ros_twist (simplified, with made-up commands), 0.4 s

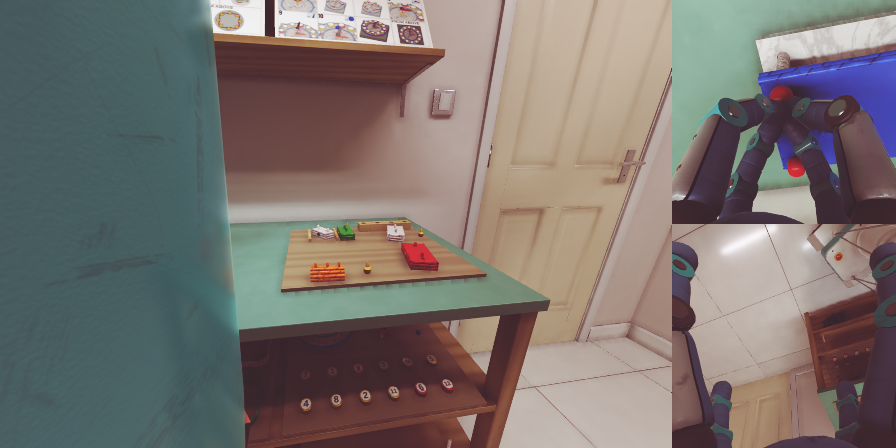R 273 -389 1247, 0 0 -100, 0 100 0, 126, tips 0 -73 123, 72 0 123, 0 72 123, -72 0 123. L 72 743 937, 0 -1 -100, -98 -18 1, 3, tips 0 9 122, 5 0 120, 0 -8 122, -7 0 121. Base. Head 60 16. Camera 124 81 1035, 49 83 -28, 86 -51 0

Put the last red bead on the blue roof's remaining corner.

right_twist: {linear: {x: 0.000, y: 0.000, z: 0.000}, angular: {x: 0.00, y: 0.00, z: 0.00}}
right_gripper: {position: 0.126}
right_thumb: {thumb_x: 0.000, thumb_y: 0.000, thumb_z: 0.000}
right_index: {index_x: 0.000, index_y: 0.000, index_z: 0.000}
right_middle: {middle_x: 0.000, middle_y: 0.000, middle_z: 0.000}
right_ring: {ring_x: 0.000, ring_y: 0.000, ring_z: 0.000}
left_twist: {linear: {x: -0.079, y: 0.034, z: 0.068}, angular: {x: -0.01, y: -0.02, z: -0.57}}
left_gripper: {position: 0.040}
left_thumb: {thumb_x: 0.000, thumb_y: 0.046, thumb_z: 0.007}
left_index: {index_x: 0.051, index_y: 0.000, index_z: 0.009}
left_middle: {middle_x: 0.000, middle_y: -0.054, middle_z: 0.009}
left_ring: {ring_x: -0.053, ring_y: 0.000, ring_z: 0.009}
cmd_vel: {linear: {x: 0.000, y: 0.000}, angular: {z: 0.000}}
head: {pan: 0.00, tilt: 0.00}
